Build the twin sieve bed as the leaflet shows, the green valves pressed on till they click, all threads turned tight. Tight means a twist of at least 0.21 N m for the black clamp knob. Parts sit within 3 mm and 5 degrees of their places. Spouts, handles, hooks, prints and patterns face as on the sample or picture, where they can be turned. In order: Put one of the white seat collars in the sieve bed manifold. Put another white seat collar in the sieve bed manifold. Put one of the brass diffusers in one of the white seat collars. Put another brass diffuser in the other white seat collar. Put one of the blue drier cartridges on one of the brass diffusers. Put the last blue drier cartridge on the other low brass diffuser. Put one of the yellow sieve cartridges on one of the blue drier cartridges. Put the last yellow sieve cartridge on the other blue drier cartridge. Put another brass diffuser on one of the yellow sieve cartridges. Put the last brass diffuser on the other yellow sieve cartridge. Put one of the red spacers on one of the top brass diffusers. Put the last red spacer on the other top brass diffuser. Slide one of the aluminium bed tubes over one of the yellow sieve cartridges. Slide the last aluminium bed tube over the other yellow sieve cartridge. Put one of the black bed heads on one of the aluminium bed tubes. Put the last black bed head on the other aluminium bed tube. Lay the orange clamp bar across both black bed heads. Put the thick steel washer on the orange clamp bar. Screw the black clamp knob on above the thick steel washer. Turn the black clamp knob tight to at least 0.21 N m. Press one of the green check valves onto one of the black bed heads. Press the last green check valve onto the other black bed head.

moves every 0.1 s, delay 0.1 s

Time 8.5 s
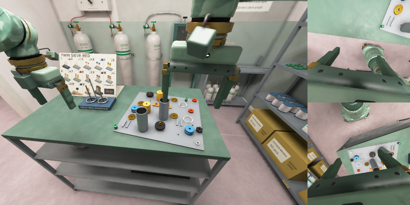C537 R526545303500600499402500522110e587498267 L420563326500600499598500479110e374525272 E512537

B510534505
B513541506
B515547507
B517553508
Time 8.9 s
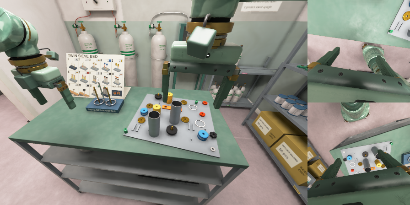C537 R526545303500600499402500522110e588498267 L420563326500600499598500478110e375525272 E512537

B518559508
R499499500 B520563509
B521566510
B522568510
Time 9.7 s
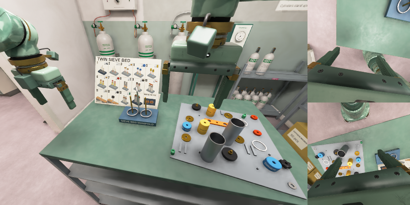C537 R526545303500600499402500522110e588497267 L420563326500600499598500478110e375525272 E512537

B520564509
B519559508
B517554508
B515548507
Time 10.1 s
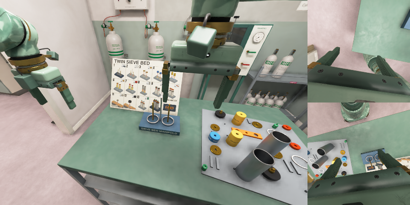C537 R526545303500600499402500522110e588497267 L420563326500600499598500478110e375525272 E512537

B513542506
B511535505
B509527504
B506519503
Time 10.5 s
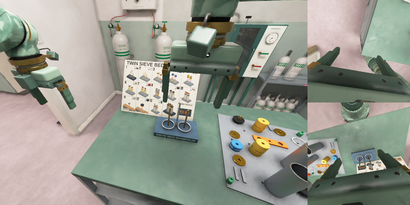C537 R526545303500600499402501522110e588497267 L420563326500600499598500478110e376525272 E512537

B503510502
hold
hold
hold
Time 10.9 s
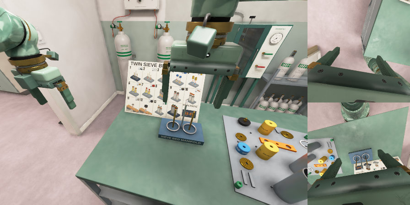C537 R526545303500600499402500522110e588497267 L420563326500600499598500478110e375525272 E512537

hold
hold
hold
hold
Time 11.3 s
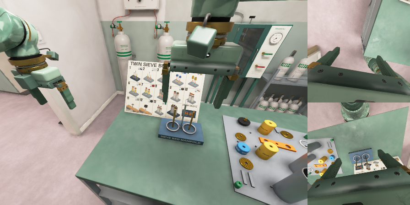C537 R526545303500600499402500522110e588498267 L420563326500600499598500478110e375525272 E512537

hold
R502499501500502500500
R508498503502507501500
R517496506503513502500
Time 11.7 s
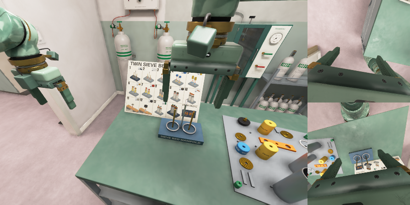C537 R527544303500600500404500526110e589498266 L420563326500600499598500478110e375525272 E512537

R526493508505520503500
R535492511506527504500
R543492511506534506500
R551492511507540508500e541513478
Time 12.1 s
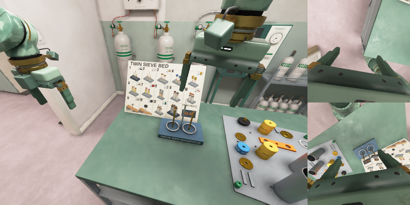C537 R541542307495599509420491560110e601499260 L420563326500600499598500478110e375525272 E512537

R558493510508545509500
R563494507508548511500
R567496503507551513500
R569499498507554515500
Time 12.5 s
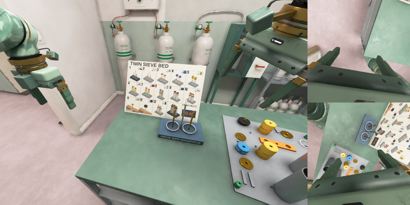C537 R567539310492596525478474594110e619507246 L420563326500600499598500478110e375525272 E512537

R570502494507555517500
R568504489507554518500
R565507485507553519500
R560510482506550519500
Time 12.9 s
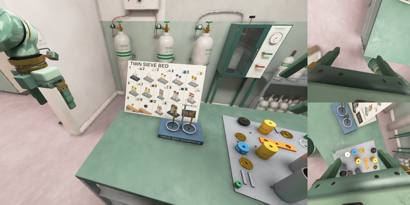C537 R595541306493591542557469576110e633521227 L420563326500600499598500478110e375525272 E512537

R555512480506547519500
R548512479506543518500
R541512479505537517500
R533511480504532515500
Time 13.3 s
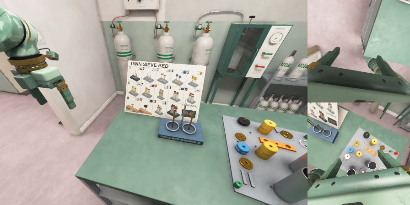C537 R615547297499585552596486524110e638534209 L420563326500600499598500478110e375525272 E512537

R526509484504526512500
R519507488503519508500
R511505492501511505500
R505502496500505503500
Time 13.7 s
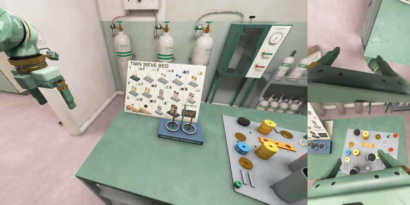C537 R624550291504583555600499495110e638540201 L420563326500600499598500478110e375525272 E512537

hold
R500500499
hold
hold
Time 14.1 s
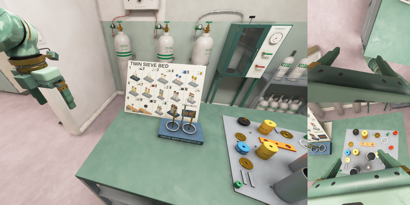C537 R624550291504583555600500493110e638540200 L420563326500600499598500478110e375525272 E512537

hold
E497500
E480501
E450504
E416506
E387509
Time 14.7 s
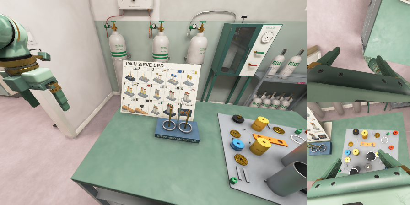C538 R612550310495583555600500509110e640540222 L405563312500600499600500494110e369525251 E503537

E373510
E376509
E396508
E429505
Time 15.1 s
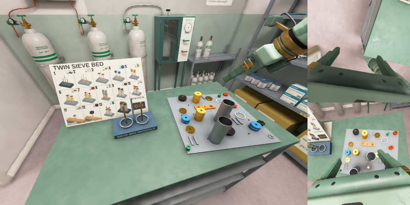C540 R564549350471583547585500552110e628539284 L378562261500600499592500539110e372524191 E476539

hold
hold
hold
hold
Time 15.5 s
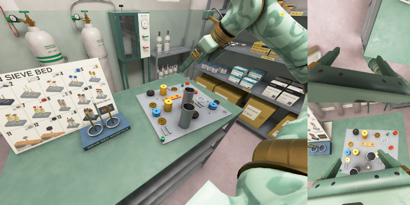C541 R541549360463583541574500567110e615539306 L374562237500600500583500555110e381523168 E466540

hold
hold
R505504504501502500462
R511510509501505500500
R521519517501509500500
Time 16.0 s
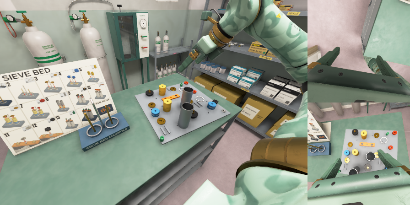C541 R542551361464583543576499565110e616540306 L374562237500600500583500555110e381523167 E466540

R528527523501513501500
R533534526501515501500
R534538527501515501500e509516486 Le500499500
R533540526501516500500e507516488
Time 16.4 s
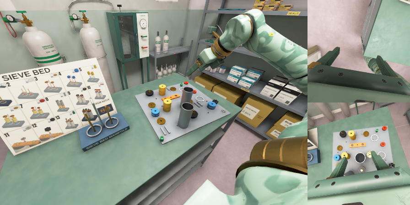C541 R555564372472582550587500549072e620546300 L374562237501600500583500555110e381523167 E466540

R531541525501516500500
R531543524501516500500
R530544523502516500500
R529545522502516500500
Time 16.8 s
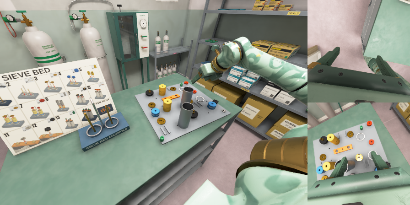C541 R568582381484582556596499528072e622549296 L374562237500600500583500555110e381523167 E466540

R527545520502515500500
R523543517502514500500e497503503
R518539513501512500500e497501505
R511528508501508500500e497497506
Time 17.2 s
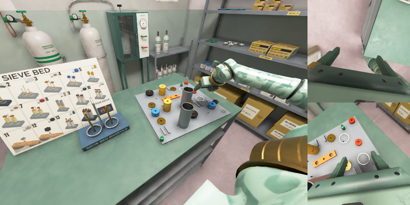C541 R578600388496581559600499508072e621550297 L374562237500600500583500555110e381523167 E466540

R505518503501505500500
R501508501
hold
hold
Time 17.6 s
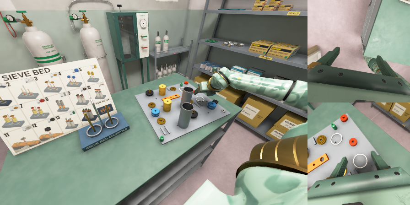C541 R579605389498580560600499504072e621549298 L374562237500600500583500555110e381523167 E466540

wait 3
R500499500
hold
hold
R500504499
R500509498499500500500
R500515498
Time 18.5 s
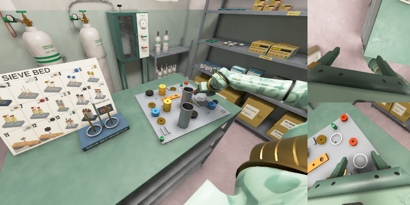C541 R579608389498580559600499504072e621549298 L374562237500600500583500555110e381523167 E466540

R500517499
R500515499500499500500
R500510499
hold
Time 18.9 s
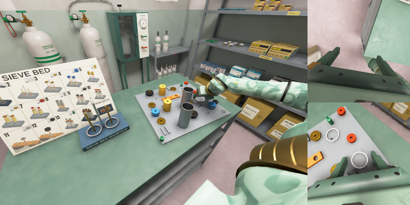C541 R579613389498581559600499505072e620549299 L374562237500600500583500555110e381523167 E466540

hold
hold
R500499500500500500460
R500500500500500500460
R500500500500500500460
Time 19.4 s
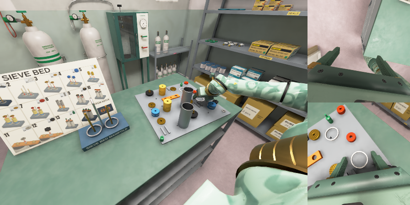C541 R579613389498581559600499505051e620549300 L374562237500600500583500555110e381523167 E466540

R500500500500500500490
R500500500500500500490
R500500500500500500490
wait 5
R500492500
R500483500500501500500
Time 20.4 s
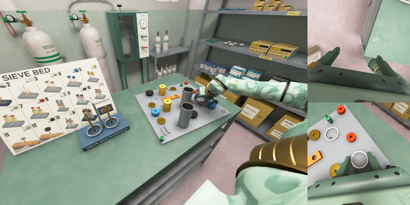C541 R579613389498581559600499505050e620549299 L374562237500600500583500555110e381523167 E466540

R499468499500502500500
R497456498500502500500
R492449495500502500500
R486448491500503500500
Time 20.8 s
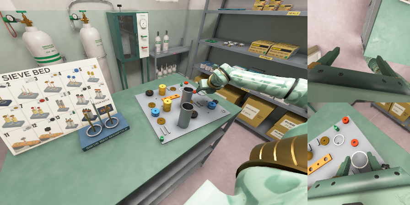C541 R578596388499580559600499502050e621548298 L374562237500600500583500555110e381523167 E466540

R477452486500503500500
R469458482500503500500
R462467478500503500500
R457477475500503500500
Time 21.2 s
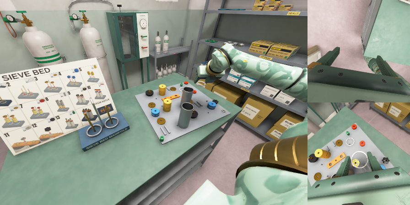C541 R566578381502580560600499498050e618545302 L374562237500600500583500555110e381523167 E466540

R453487472499503500500
R452493471499503500500
R451496471500503500500
R451497471500502500500e470481529
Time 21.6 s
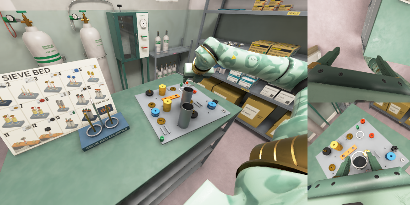C541 R546574370505580559600499493050e610540312 L374562237500600499583500555110e381523167 E466540

R451498471500502500500e464479530
R452498471500502500500e459479528
R452499471499503500500e455480526
R451497471
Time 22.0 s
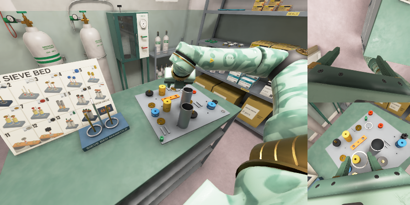C541 R525574359507580559599499489050e593531325 L373562237500600499583500555110e381523167 E466540

R452498470500502500500e445478520
R452497470500502500500e443476515
R452497470500503500500e439473509
R452498471e439475503
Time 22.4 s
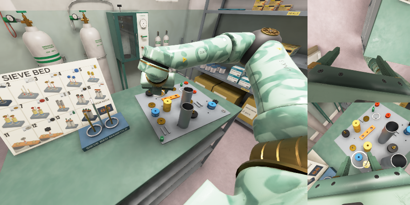C541 R505573347510580559599498485050e569521331 L374562237500600499583500555110e381523167 E466540

R452497471500502501500e439477497
R452498471499502501500
R452497471500502501500
R452498471500502500500
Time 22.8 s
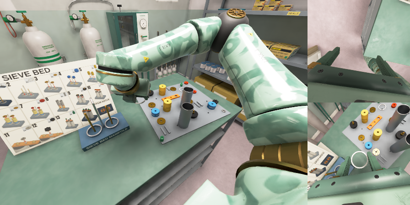C541 R485572335512580559598499482050e543514330 L374562237500600499583500555110e381523167 E466540

R451498471500502500500
R451499472499502500500
R450499474500502501500
R450500478500502501500
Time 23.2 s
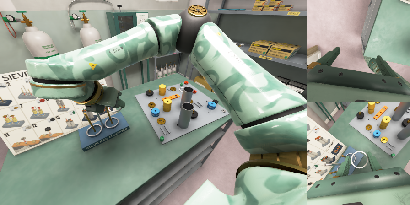C541 R464571324515580558597498478050e520513322 L374562237500600499583500555110e381523167 E466540

R451502485500502501500
R453503494500502501500
R461506507500502501500
R471508516
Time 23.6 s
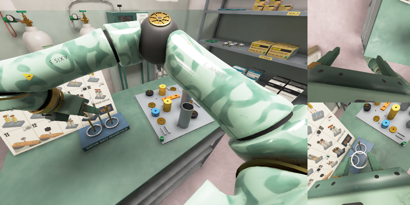C541 R445573322517580557597498474050e503517311 L374562237500600500583500555110e381523167 E466540

R481507517501500501500
R489505513501500501500
R495502508
hold
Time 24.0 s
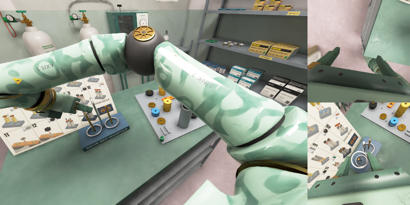C541 R439575327517580558596499474050e499520309 L374562237500600500583500555110e381523167 E466540

hold
hold
R500507500
R499515500
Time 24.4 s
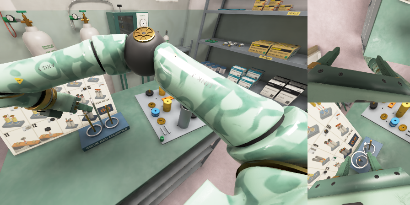C541 R439576327517580558596499473050e499521310 L374562237500600500583500555110e381523167 E466540

R500526500
R500534500
R501539500e496520502
R501539500
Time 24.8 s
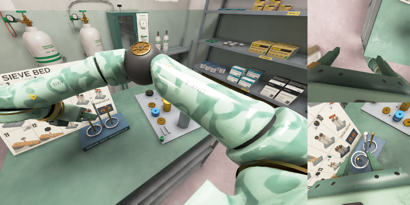C541 R438590327517580558596499473050e497529311 L374562237500600500583500555110e381523167 E466540

R501537499
R500533499
R500523500
R500514499
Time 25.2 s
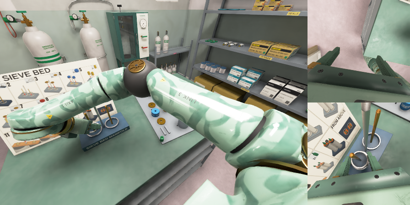C541 R438604327517580558596499473050e496537311 L374562237501600500583500555110e381523167 E466540

R501506499
hold
hold
hold
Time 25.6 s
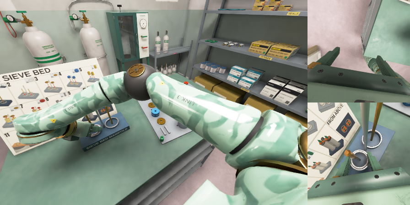C541 R438605327517580558596499474050e496538311 L374562237500600500583500555110e381523167 E466540

R500499499500500500512
hold
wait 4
R501498500
R500492500500499500500
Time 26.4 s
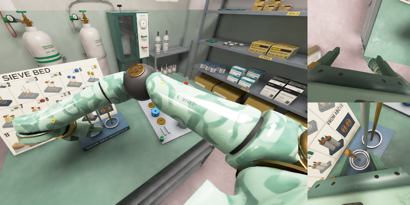C541 R438605327517580558596499474062e496538311 L374562237500600500583500555110e381523167 E466540

R500483500499498500500
R501468501499496500500
R503455504499494500500
R507449509499491500500
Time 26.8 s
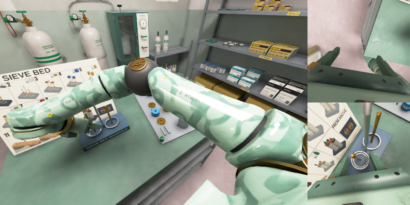C541 R439596327514580558598499478062e499530313 L374562237501600500583500555110e381523167 E466540

R512449514499490500510
R520454522499489500500
R527462529499489500500
R533475534499489500500
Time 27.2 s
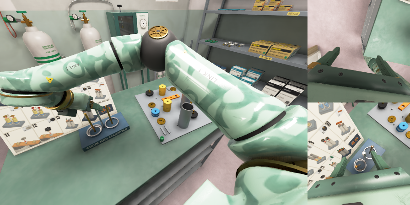C541 R445576334505581558600499493072e514517320 L374562237501600500583500555110e381523167 E466540

R537486538499490500500
R539495540499491500500
R539501540499491500500
R540505539499491500500
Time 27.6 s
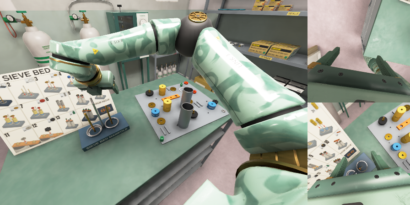C541 R460571350496582557600499508072e536517329 L373562237501600500583500555110e381523167 E466540

R541507538499492499500
R542509536499492499500
R542510535499492500500
R543512534500491500500
